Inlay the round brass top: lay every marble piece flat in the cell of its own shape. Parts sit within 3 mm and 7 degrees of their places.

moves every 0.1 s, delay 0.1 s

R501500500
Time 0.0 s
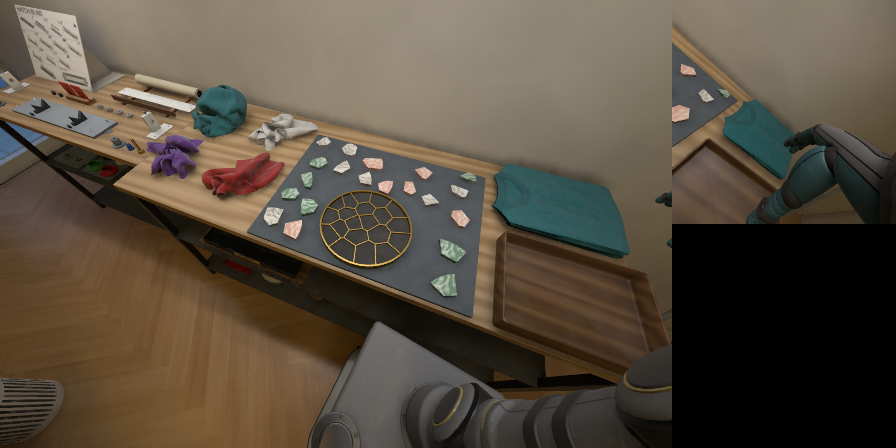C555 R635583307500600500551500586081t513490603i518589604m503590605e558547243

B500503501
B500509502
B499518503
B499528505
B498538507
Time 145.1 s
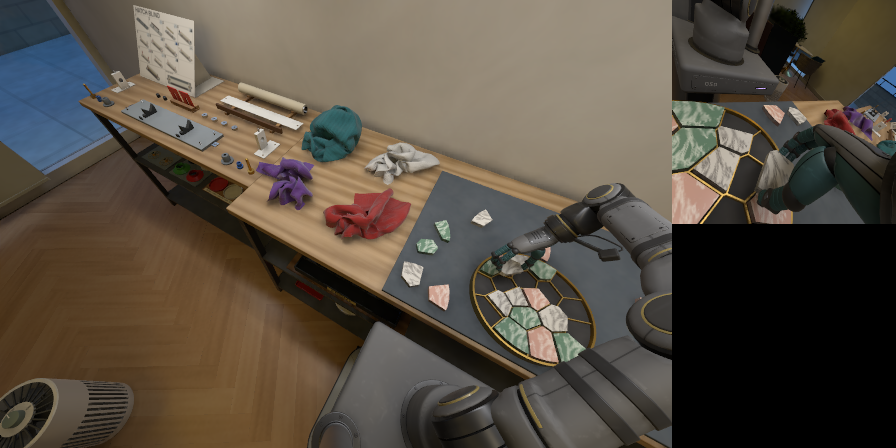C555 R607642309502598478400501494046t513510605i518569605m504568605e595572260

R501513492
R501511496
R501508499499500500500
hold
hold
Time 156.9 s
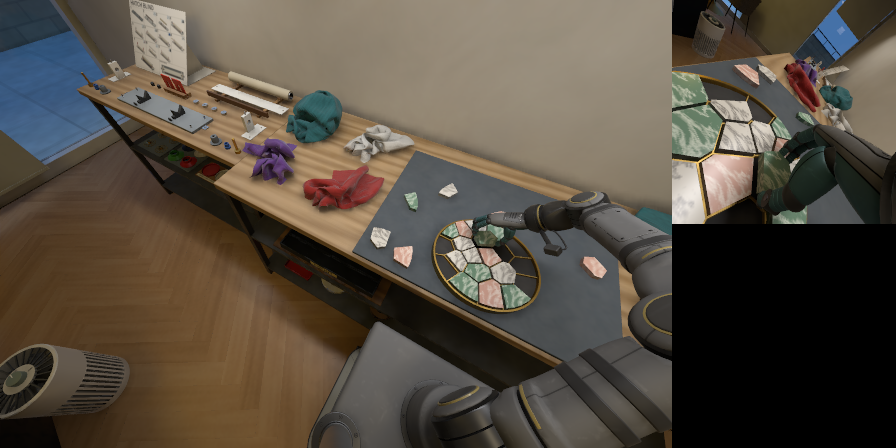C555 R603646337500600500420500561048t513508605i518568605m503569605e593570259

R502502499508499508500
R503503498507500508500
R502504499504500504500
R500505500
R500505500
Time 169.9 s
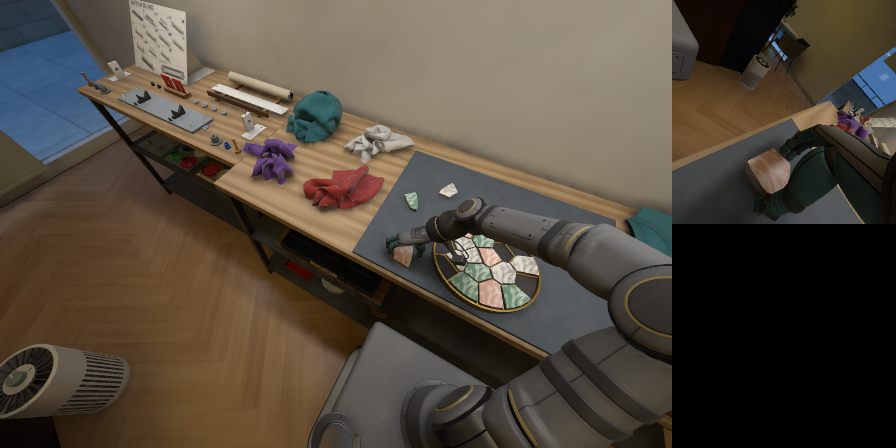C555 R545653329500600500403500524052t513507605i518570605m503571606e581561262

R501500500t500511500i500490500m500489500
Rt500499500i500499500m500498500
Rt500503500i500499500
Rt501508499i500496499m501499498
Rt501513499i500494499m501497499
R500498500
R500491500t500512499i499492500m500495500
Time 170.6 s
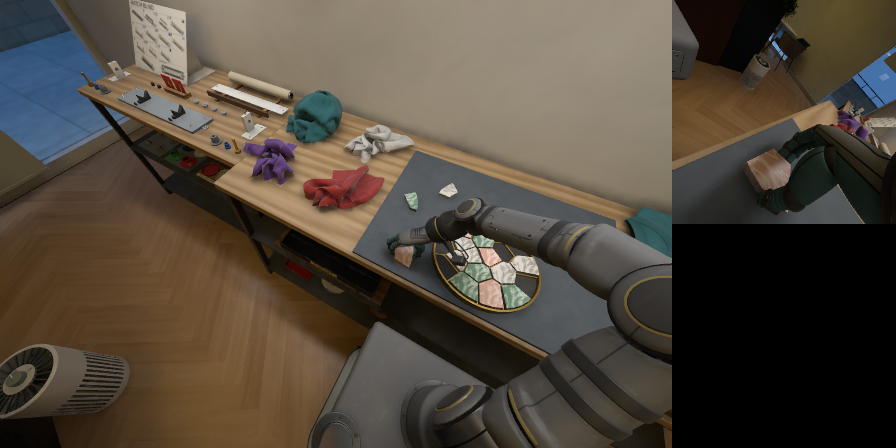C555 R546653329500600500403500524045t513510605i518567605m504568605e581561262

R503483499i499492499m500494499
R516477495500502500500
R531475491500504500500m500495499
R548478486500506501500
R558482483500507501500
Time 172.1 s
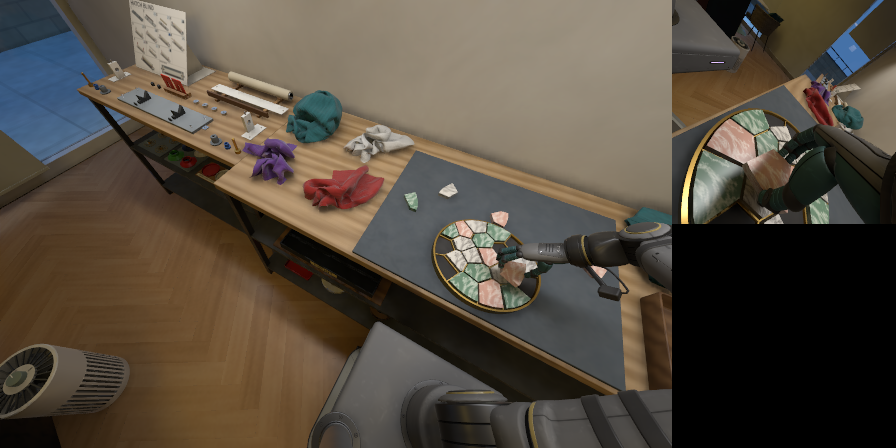C555 R614640308500600500415499552045t513510605i518566605m503568605e592563242

R525512493
R512513497
R504512499
R501509500500501499500
hold
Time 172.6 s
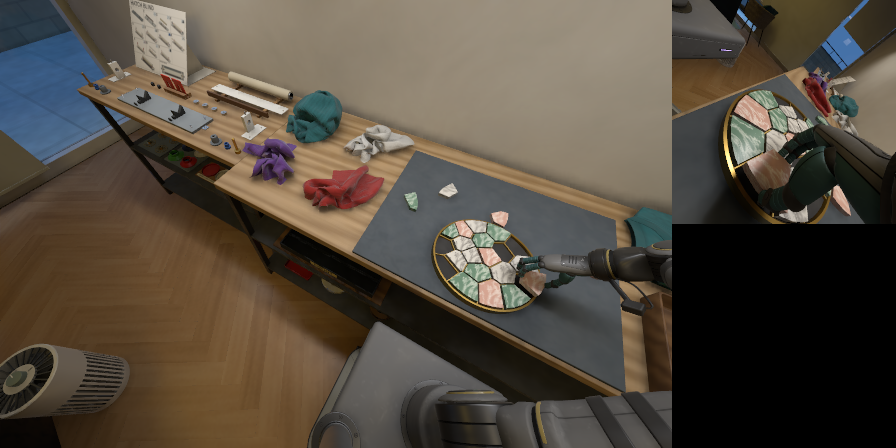C555 R620646307500600500416500555045t513510605i518566605m503568605e596567242

hold
hold
R501501500502499505500
R502502500505499509500
R502504500504500508500
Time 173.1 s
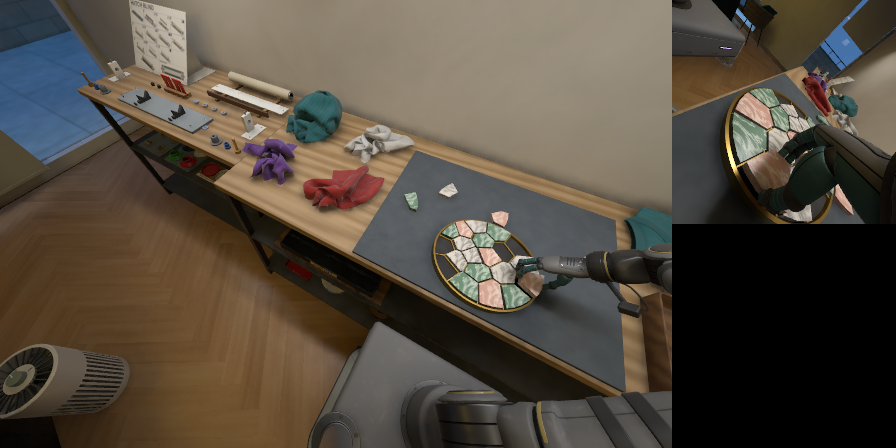C555 R621646307495600503416494554045t513510605i518566605m503568605e598569242

R501505500502500504500
R500505501
hold
R500502500
R500502499
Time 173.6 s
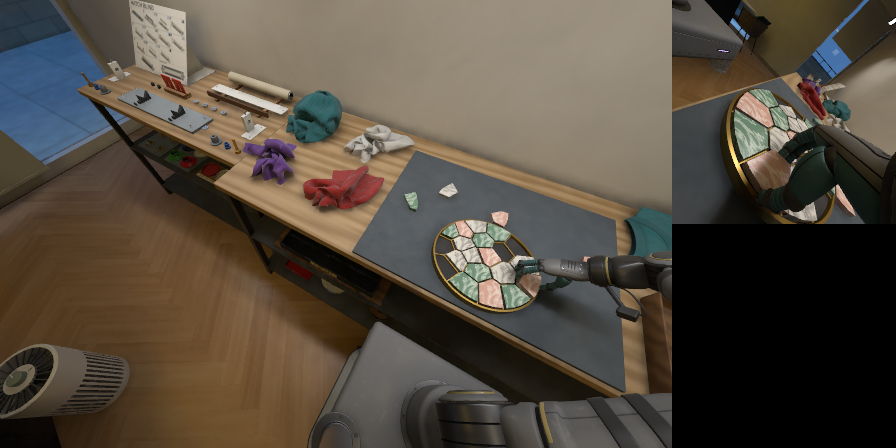C555 R621648307491600505417490554045t513510605i518566605m503568605e600571242

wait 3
Rt500509499i500495499m500497499
Rt500503500i500498500m500499500
Rt500499500i500501500m500501500
Rt500499500i500501500m500501500
Rt500498500i500502500m500502500
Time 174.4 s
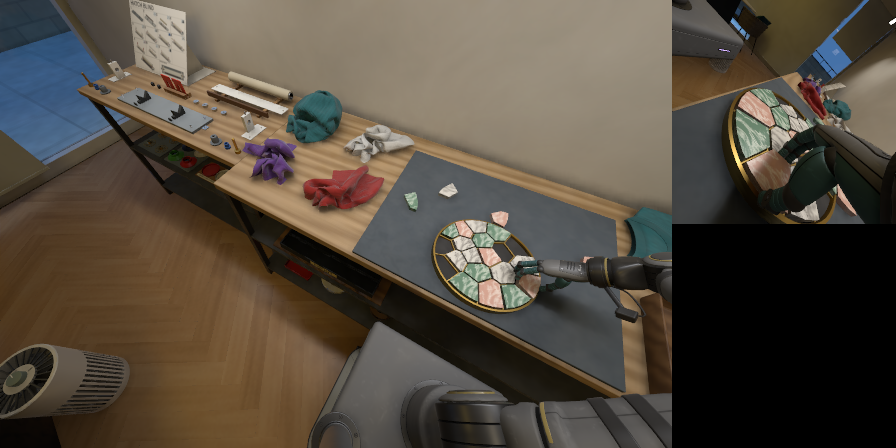C555 R621649306491600505417490554047t512508605i518567605m503568605e600571241

Rt500498500i500503500m500503500
Ri500504500m500503500
hold
R501498501500501500500i500502500
R504492502500505500500
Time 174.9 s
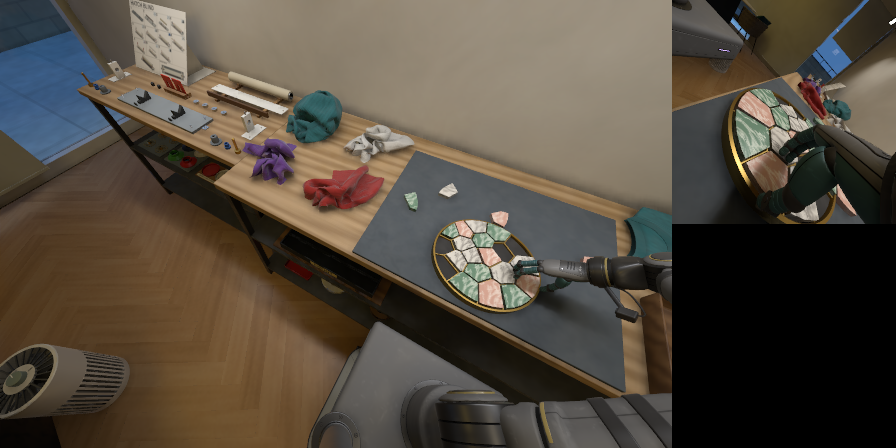C555 R621649307491600505417490554052t512506605i518571605m503572605e600571241

R510484503499512500500i500502500m500501500
R519482505498523500500i500501500
R527485506496533501500
R532489508496540501500
R534492508496543500500
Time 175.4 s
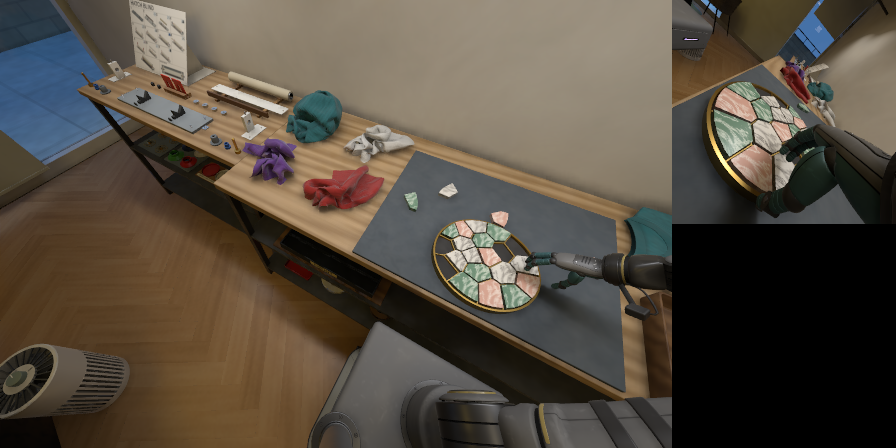C555 R628643309492600504439492579054t512506605i518573605m503572605e597567240

R535494509496543499500
R535496509497543499500
R535498509497543499500
R534499509497543499500
R534499509497543499500
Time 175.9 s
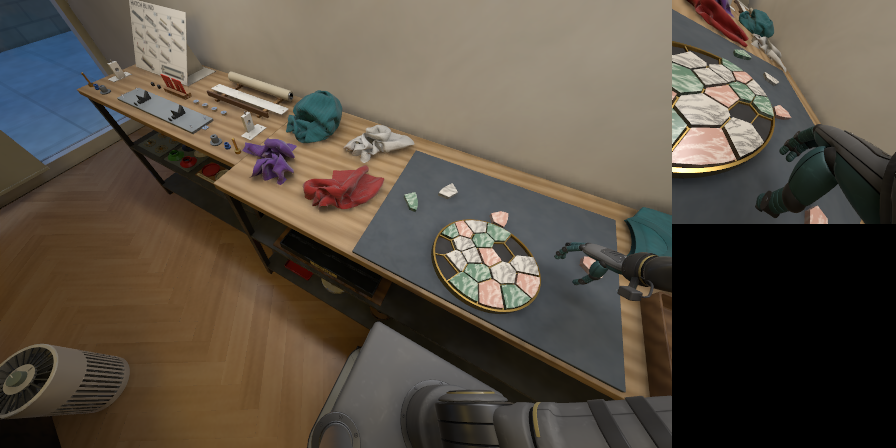C555 R644641312495600502503498600054t512506605i518573605m503572605e592563243

R535500509498544498500
R535502509498544498500
R535504509498543498500
R534505510498543498500
R533506510498542498500
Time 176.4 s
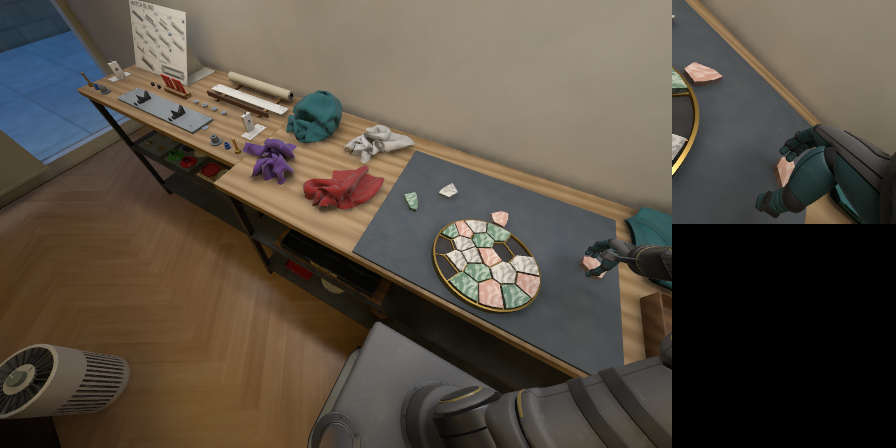C555 R661642316497600501567501574054t512506605i518573605m503572605e587563257

R530508509498538498500
R526510507498532498500
R518512505498523498500
R511514504499514498500
R505514502499507499500
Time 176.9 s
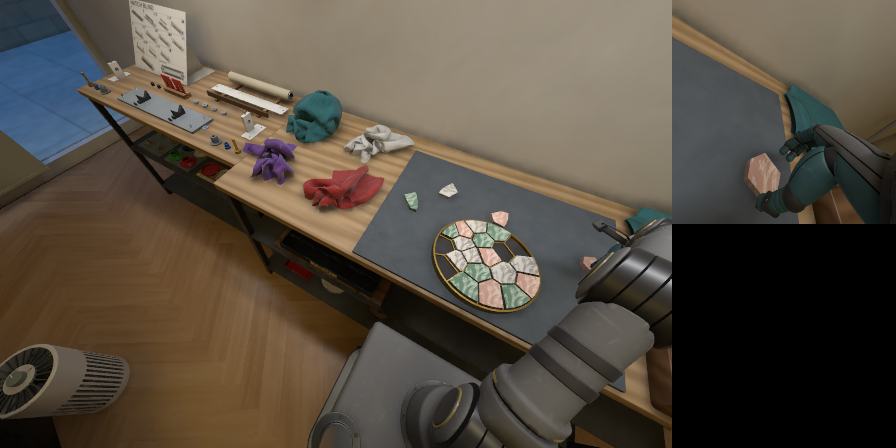C555 R673646320499600501595501530054t512506605i518573605m503572605e584572274

R502512500
R501508500
hold
hold
hold
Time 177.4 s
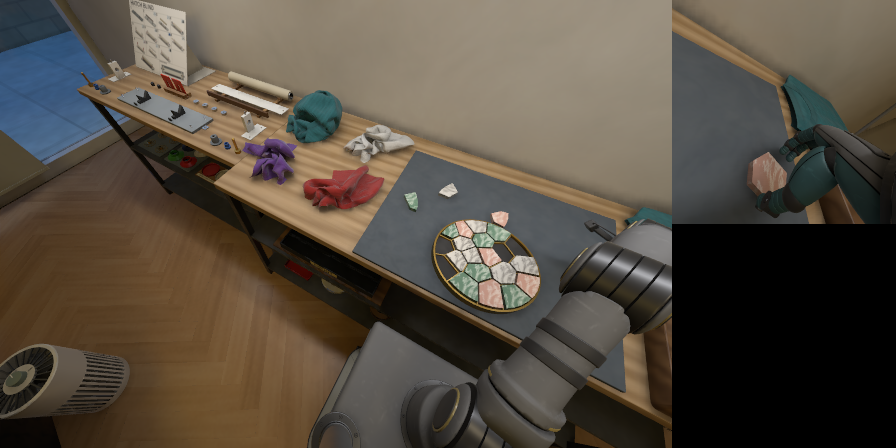C555 R674650320499600500596500528054t512506605i518573605m503572605e585574276

R500504500
R500508500
R500510500
R500507500t500502500i500497500m500497500
R500504500t500508500i500491500m500492500
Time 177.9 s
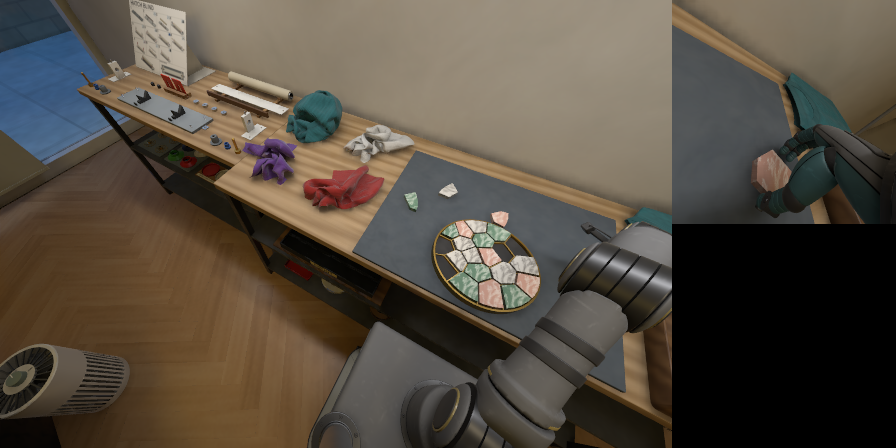C555 R673653320499600500596501528053t512506605i518572605m503572605e585576276

Rt500511500i500487500m500488500
Rt500511500m500490500
Rt500498500i500501500
Rt501503499i500499499m500500499
Rt501508499i500496499m500500499
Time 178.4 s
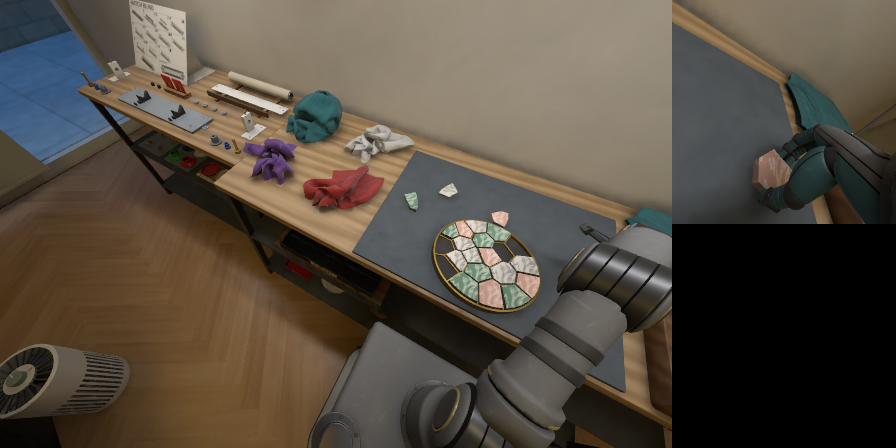C555 R673653320499600500596501528041t513510605i518565605m503564606e585576276

Rt501514498i500493499m500499499
R500498500t500512498
R500490500t500512498i500492499m500496499
R497481500t500511499m500495499
R482473503500499499500
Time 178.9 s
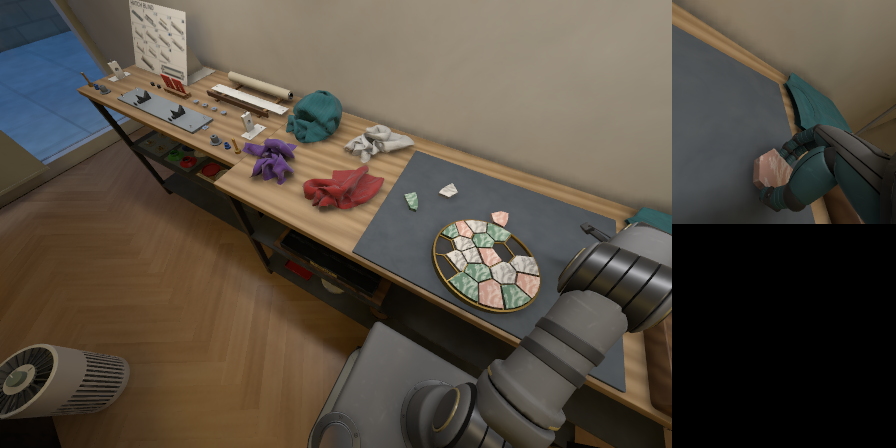C555 R673649320500600500596500528039t512512604i518564605m503564605e584574276

R463472506
R444474510500499500500
R434480511500499500500
R429486512500498500500
R427491512
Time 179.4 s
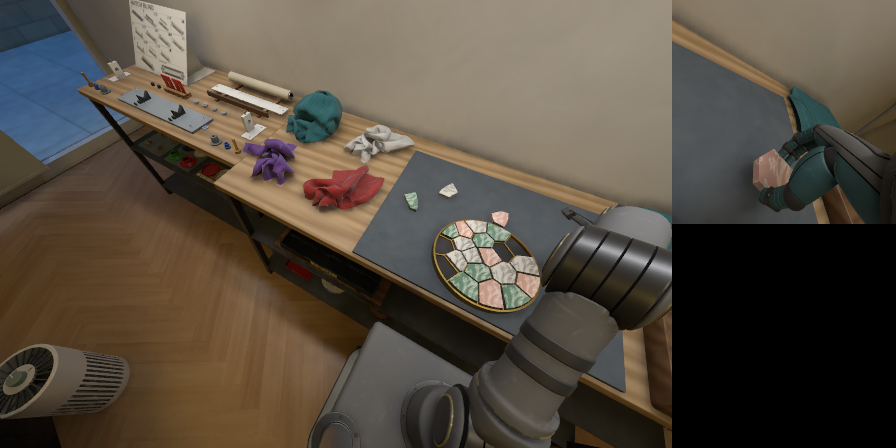C555 R646640325501600500595499530039t512512605i518564605m503564605e565560274

R428495511499498501500
R430499511
R439504510
R450509509
R468513505500499500500
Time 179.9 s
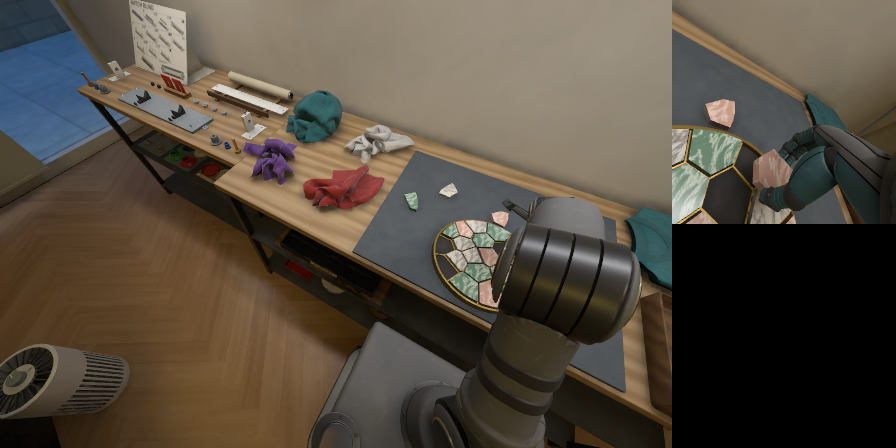C555 R619640329500600500595500531039t512512605i518564605m503564605e547555270

R483515503
R494514501
R498511500500500501500
R500506500
hold
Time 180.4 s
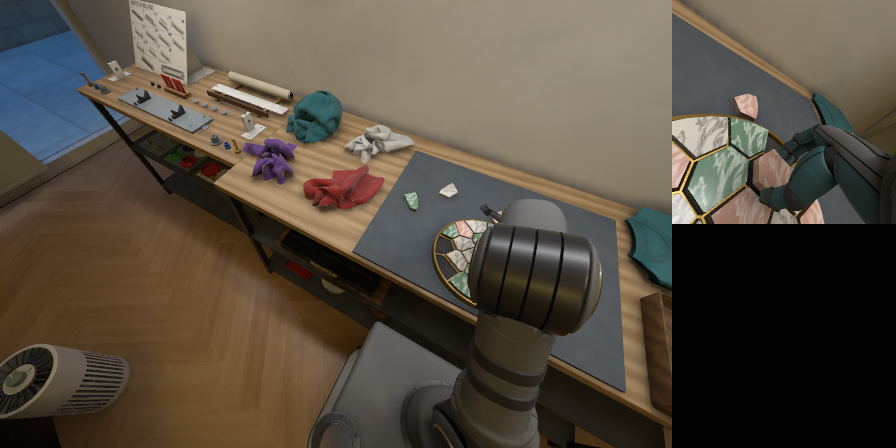C555 R614646330500600500595500532039t512512605i518564605m503564605e544556272

hold
hold
R503500501498502507500
R505500502497502513500t502512498i499492499
R505502502498502513500
R503505501
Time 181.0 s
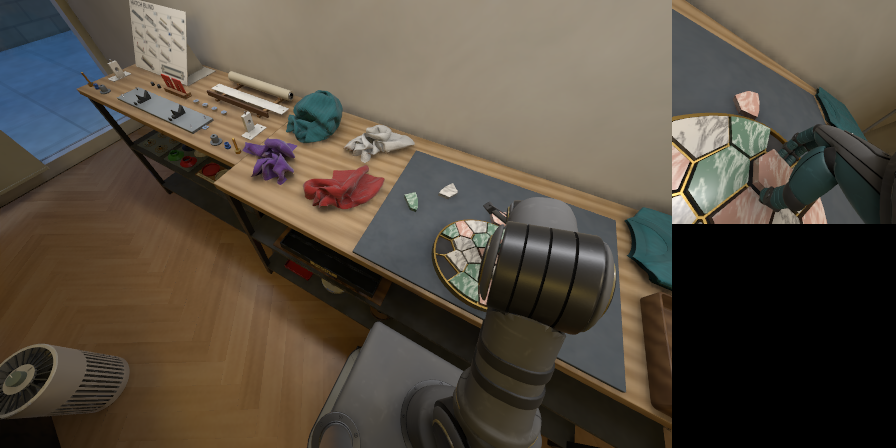C555 R615646330490599498595510530039t513512605i518564605m503564605e551556272

R500506500
R500506500
R501504500
R501503500
hold
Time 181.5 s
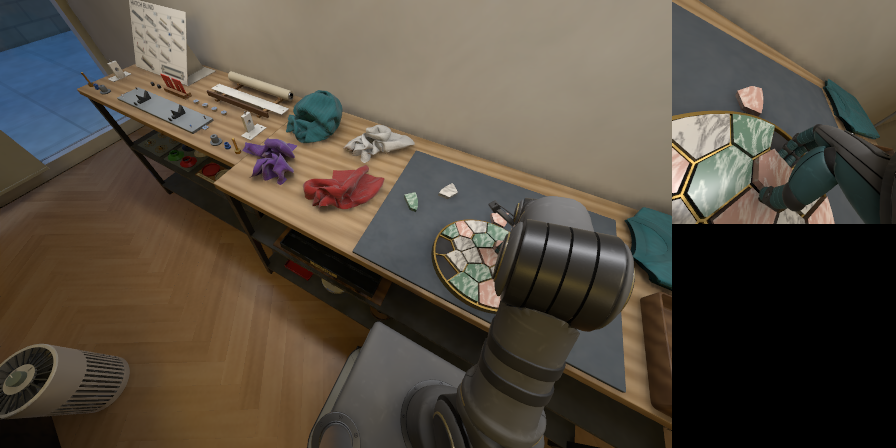C555 R615649330486599497594514530039t513512604i518564605m503564605e552557273

hold
Rt500511499m501496499
hold
R501499500
Rt500509499i500494499m500497499
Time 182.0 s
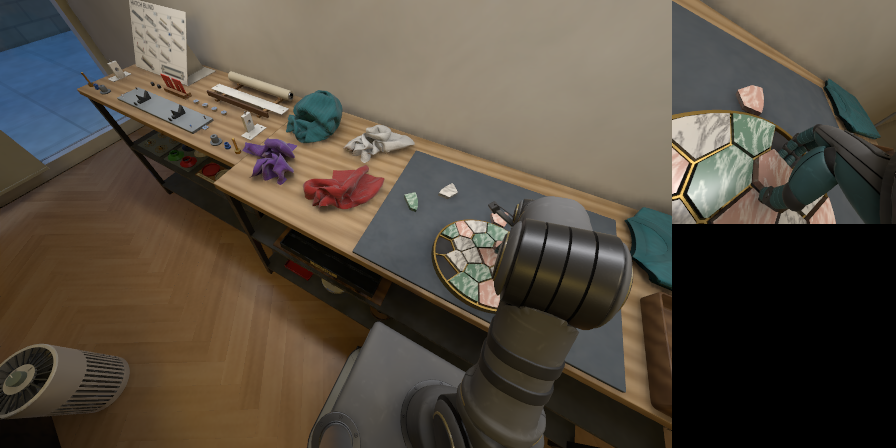C555 R615649330487599498594514530039t513512605i518564605m504564605e552557273

Rt500503500i500498500m500499500
Rt501500500i500501500m500501500
Rt500499500i500502500m500502500
Rt500498500i500502500m500502500
Rt500498500i500502500m500503500
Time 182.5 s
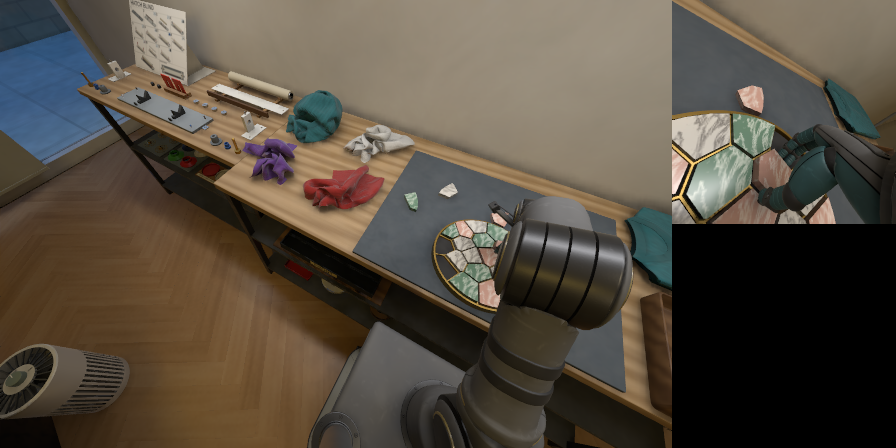C555 R615649330487599498594514530043t513510605i518566605m504566605e552557273

Ri500503500m500504500
hold
R500499500
R497491503
R491483508500501499500t500501500
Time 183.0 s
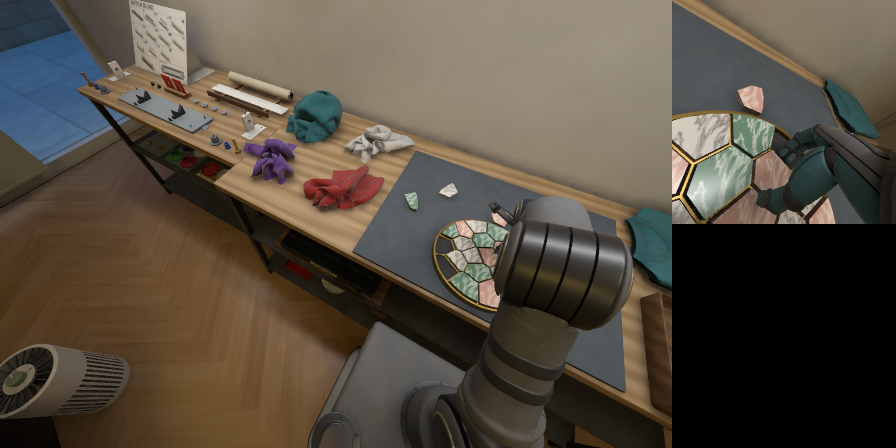C555 R615648331487599497594514530048t513509605i518569605m504569605e551557273

R477480520500503498500
R464483531500505497500
R454487540500506497500
R450491543500506496500
R449495544500507496500
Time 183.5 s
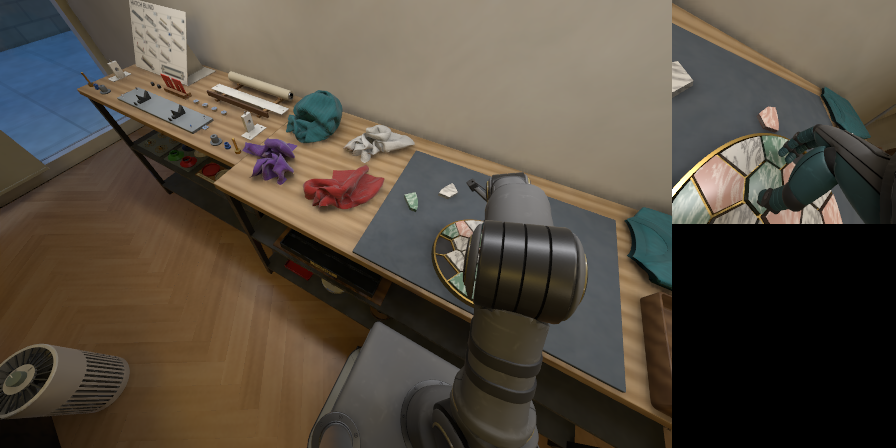C555 R599641345491600498597509523047t513510605i518569605m504569605e541559276

R449498544500507496500
R449500544500507497500
R450502544500506497500
R451504543501506497500
R453507541501506497500
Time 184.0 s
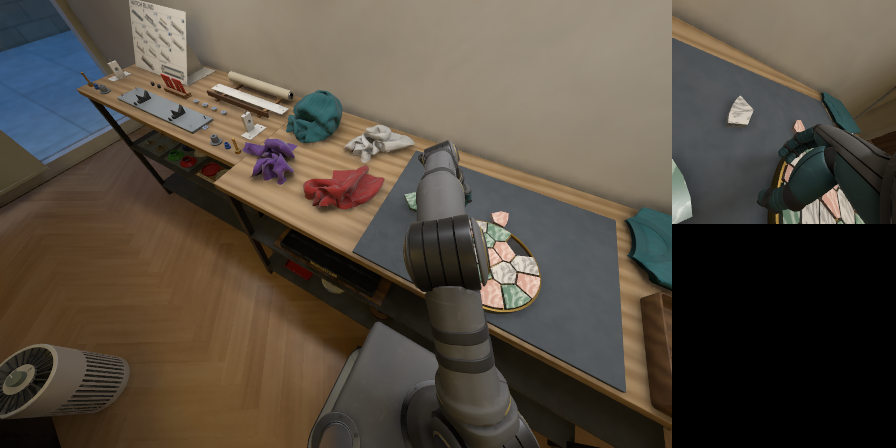C555 R575641365497600499599503512047t513510605i518569605m504569605e532573287

R459509536501505497500
R467512529501504498500
R478514519
R488515511501501500500
R496513505
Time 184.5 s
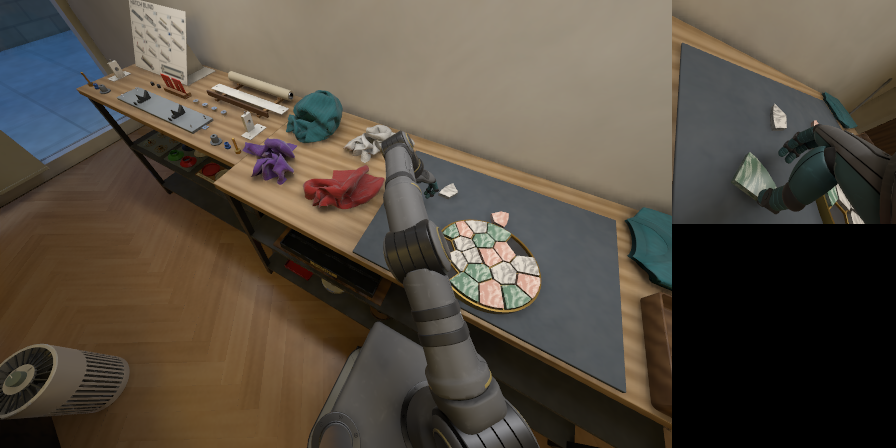C555 R561648378500600500600500506047t513510605i518569605m504569605e531590295

R499510502
R500506500500500500500
hold
hold
hold
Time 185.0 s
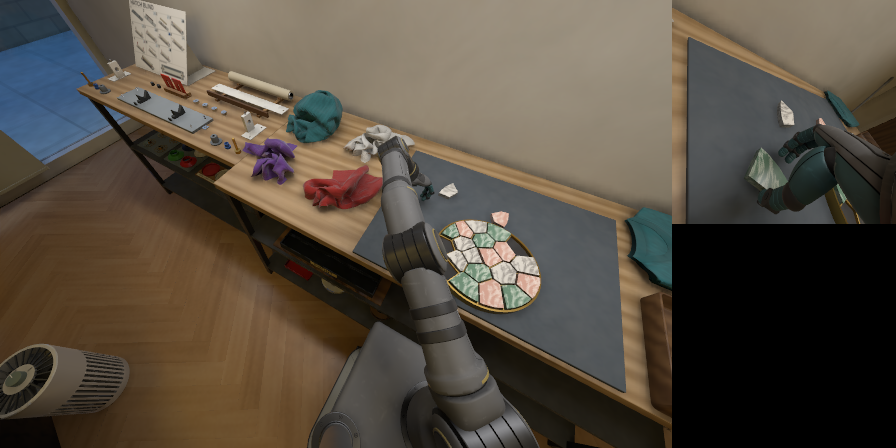C555 R561650378500600500600500506047t513510605i518569605m504569605e531592296

hold
hold
R502499499
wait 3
R501503500
R501508500500501500500
R501509500
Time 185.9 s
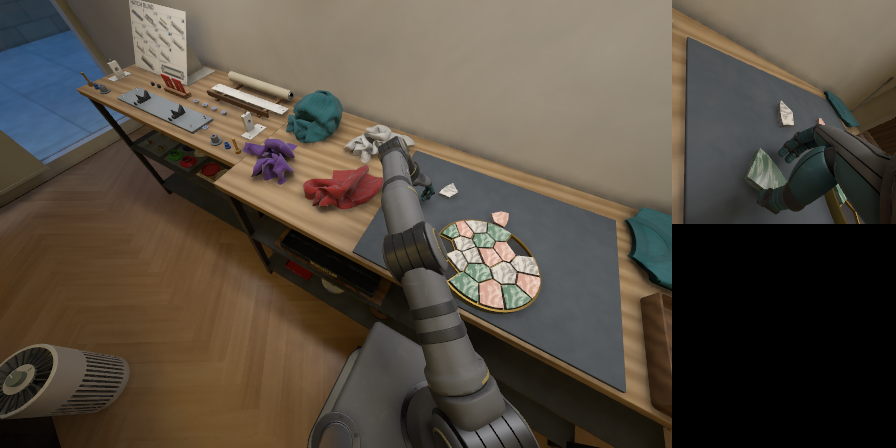C555 R561650378500600500600500506047t513510605i518569605m504569605e531592296

R501507499t500503500i500497500m500497500
Rt500508500i500492500m500492500
R500501499t500512500i500488500m500488500
Rt500512500i500489500m500488500
Rt500502499i500499499m500500499
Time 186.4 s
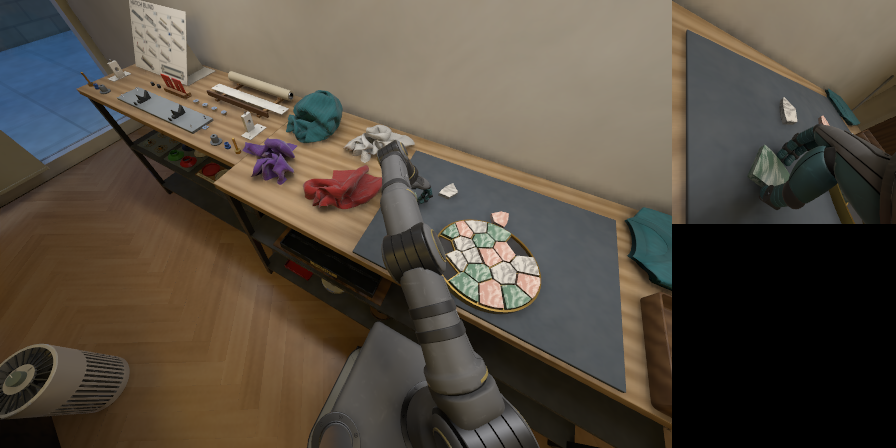C555 R561653378500600500600500505032t513517605i518561606m504561605e531593296

R501500500t500505498i500497499m500502499
R501499500t501510497i499495498m500501498
R501491500t501509498
R501482499500498500500t501510499i499492499m500497500
R503478493500488500500
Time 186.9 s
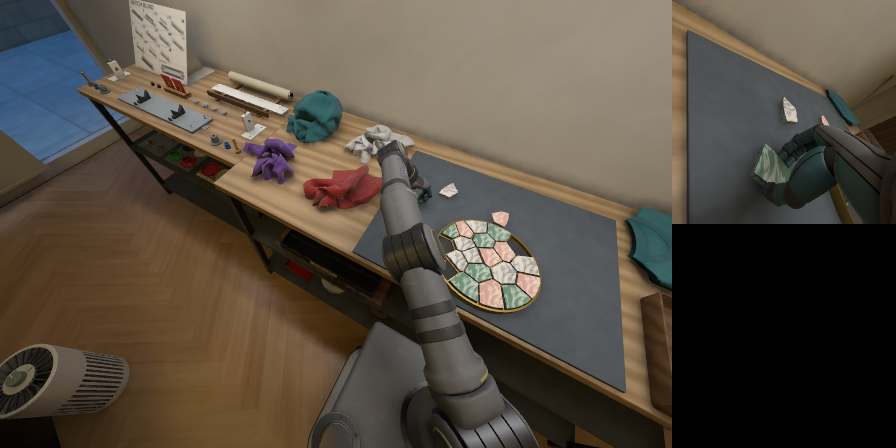C555 R561650378500600500600500506030t513518604i517562605m504561604e531592296

R504479485500477500500m500497500
R504482478500467500500i500491498
R505486475500461500500
R506490473500458500500
R506492472500457501500
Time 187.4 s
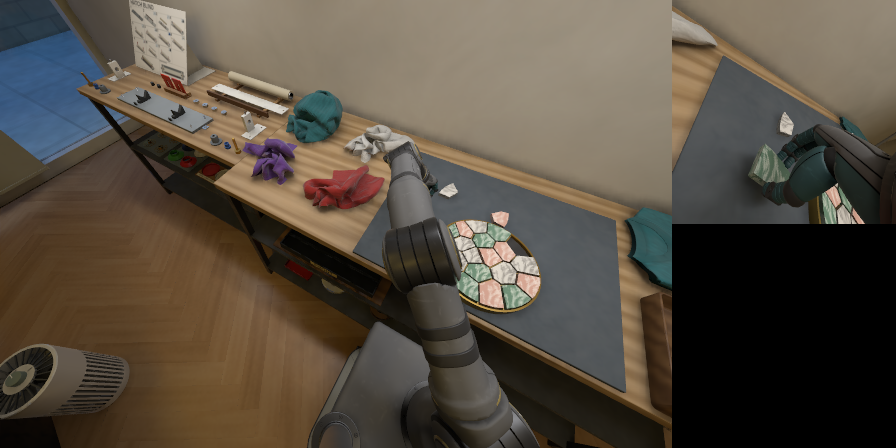C555 R563643370500600500588500548030t513518605i517561605m503560605e529567281

R505494472499457501500
R505495473499458501500
R505495474500459500500
R506495476500460500500
R506495477500462500500e543487475
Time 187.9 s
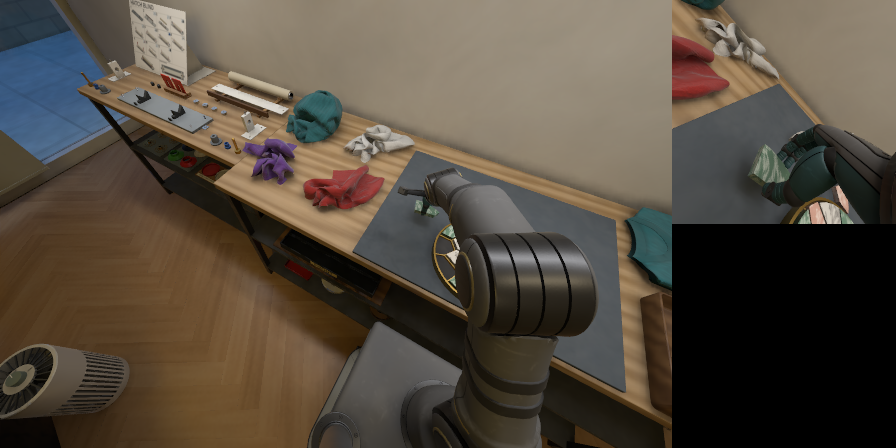C555 R565641357500600499532501595030t513518605i518560605m503560605e547553266

R506495478500463500500e538492479
R506495478500463501500
R506496477500460501500
R506496476500458502500
R505497475500457502500
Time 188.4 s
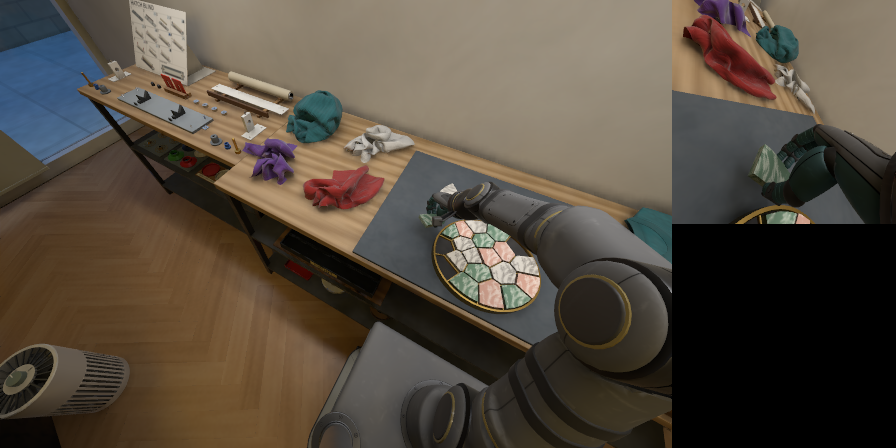C555 R567639346502600500471501596030t513518605i518560605m503560605e562551257

R505497475500457502500
R505498475500456502500
R506499475500456502500
R506499474499457502500
R506500474499457501500
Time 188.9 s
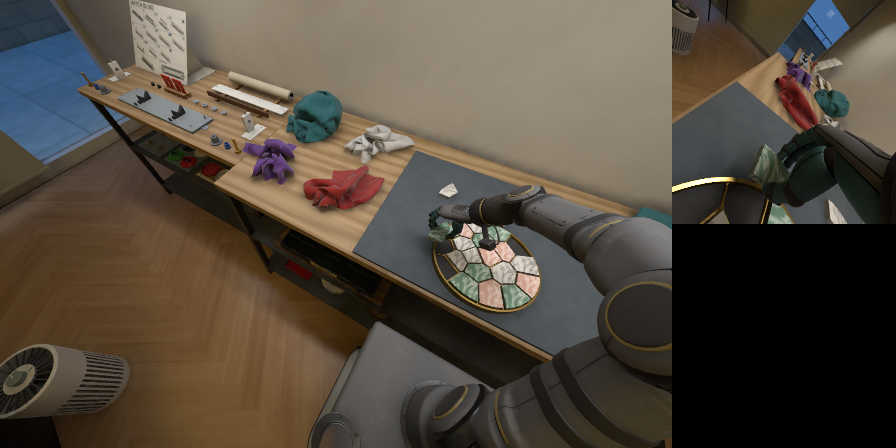C555 R569639335501600501420500560030t513518605i518560605m503560605e571553257

R505501474499457501500
R506502474499457501500
R506503475498459501500
R506505477498462501500
R504507481499468501500
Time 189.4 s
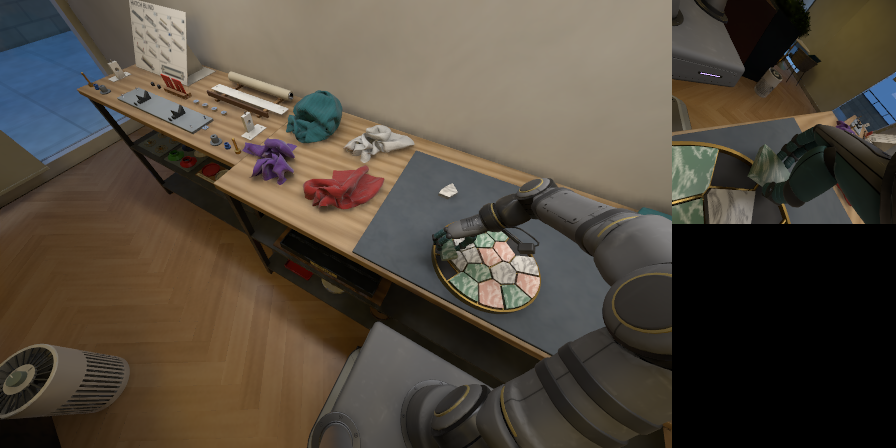C555 R571640324501600501400501497030t513518605i518560605m503560605e576558261

R503509485499476501500
R502511491499485500500
R502511495499492500500
R501510498
R501507499
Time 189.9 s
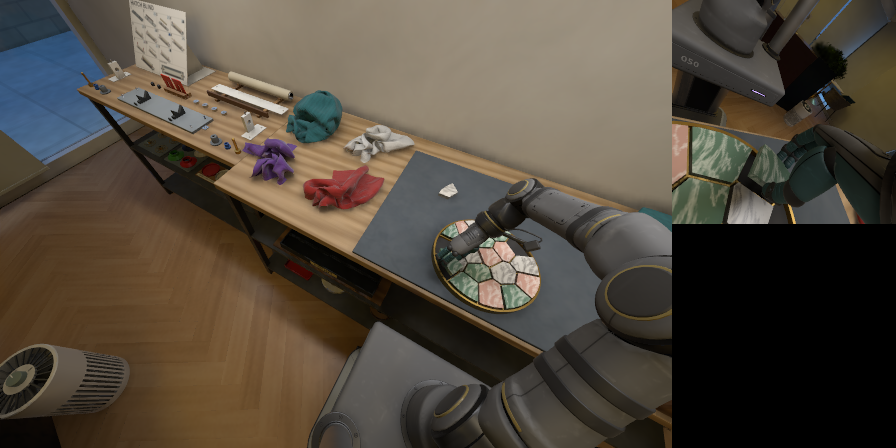C555 R572645318500600500405500468030t513518605i518560605m503560605e579560264

R500504500
hold
hold
hold
R498500499503501494500
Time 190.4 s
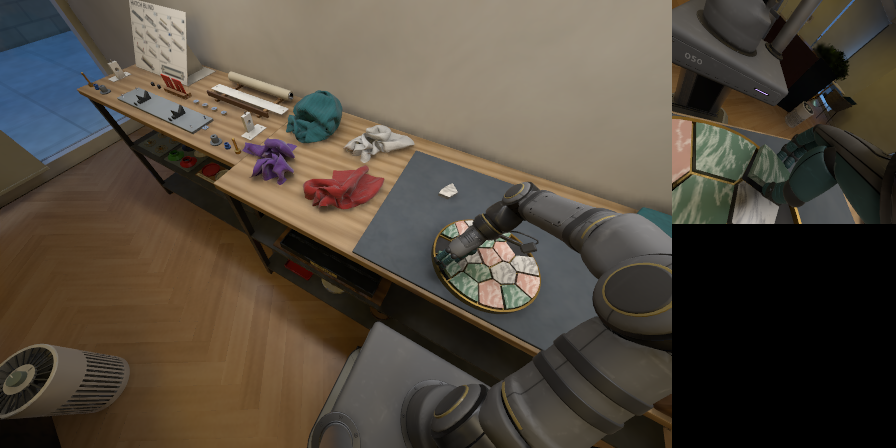C555 R572646318500600500405500468030t513518605i518560605m503560605e579561264

R496502498506502488500
R496504498505502489500t502511498i500493499
R499505499
R501504500
R500503500
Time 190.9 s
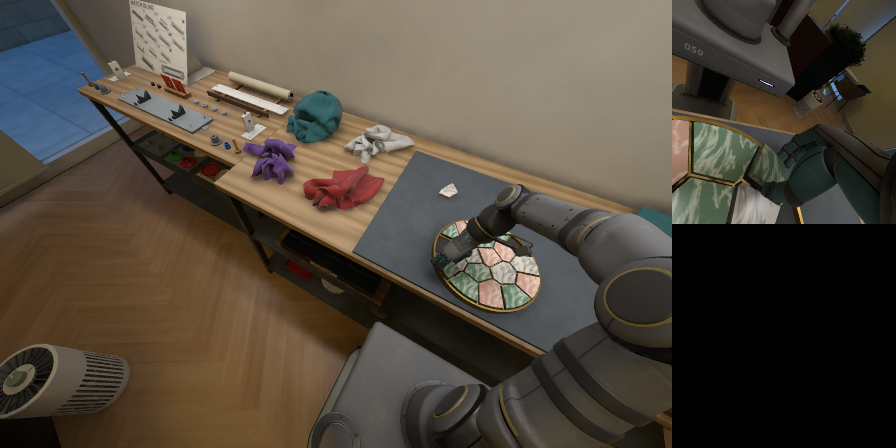C555 R572648318512599505405513470030t513518605i518561606m503560605e575557262

R500502500
R500502500
hold
hold
R500500499
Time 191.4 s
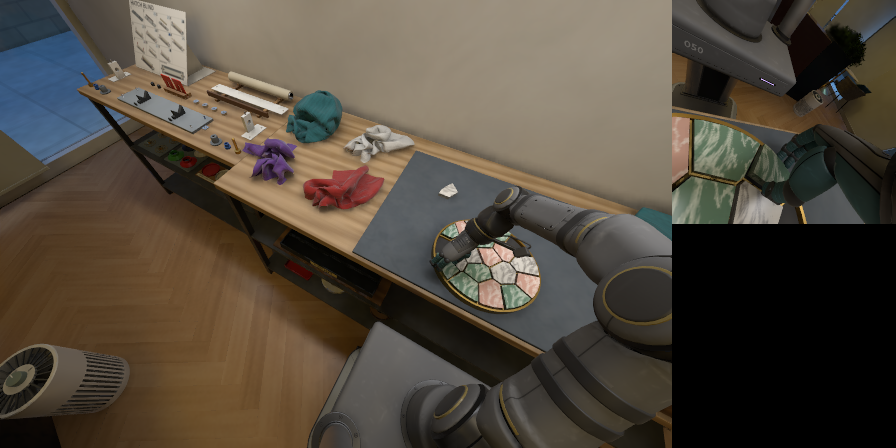C555 R571649318511599505405512470030t513518605i518561606m503560605e575558262

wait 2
Rt501508498i500494499
Rt500503500i500498500m500499500
Rt500499500i500501500m500501500
Rt500499500i500502500m500502500
Rt500499500i500502500m500503500
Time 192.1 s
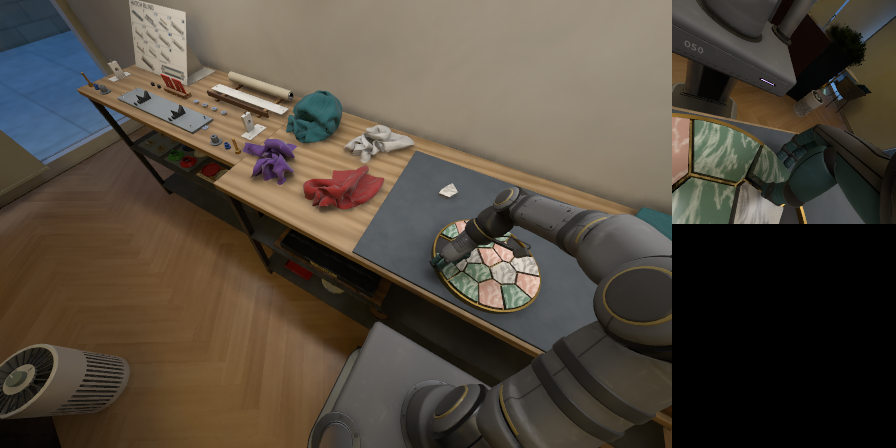C555 R571649318511599505405512470033t513516605i518562606m503561605e575558262

Rt500498500i500503500m500503500
Rt500497500
Rt500498500i500501500
Rm500501500
hold
R501498501
R503491507501504501500
